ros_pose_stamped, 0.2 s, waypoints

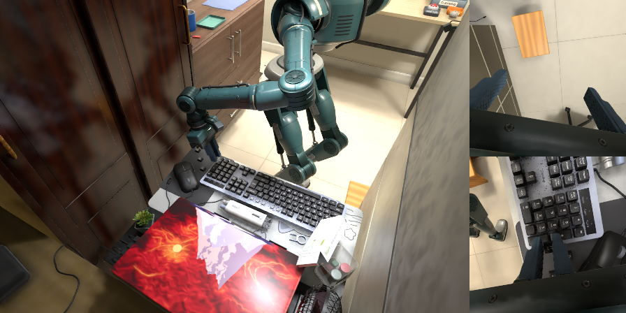R 85 -599 67, 32 12 -94, 34 -94 -1, 14. L 432 279 189, 0 0 -100, 0 100 0, 110. Base. Camera 615 -993 753, -51 46 -72, 67 74 0
right_pose: {position: {x: 0.0855, y: -0.5988, z: 0.0674}, orientation: {x: -0.969, y: -0.172, z: -0.172, w: 0.033}}
right_gripper: {position: 0.0144}
left_pose: {position: {x: 0.4320, y: 0.2793, z: 0.1889}, orientation: {x: 0.000, y: 1.000, z: 0.000, w: 0.000}}
left_gripper: {position: 0.1100}
base: {forward: 0.0000, left: 0.0000, turn_left: 0.000}

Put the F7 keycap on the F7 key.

right_pose: {position: {x: 0.1719, y: -0.5918, z: 0.0703}, orientation: {x: -0.970, y: -0.170, z: -0.170, w: 0.031}}
right_gripper: {position: 0.0120}
left_pose: {position: {x: 0.4321, y: 0.2794, z: 0.1889}, orientation: {x: 0.000, y: 1.000, z: 0.000, w: 0.000}}
base: {forward: 0.0002, left: 0.0001, turn_left: 0.001}
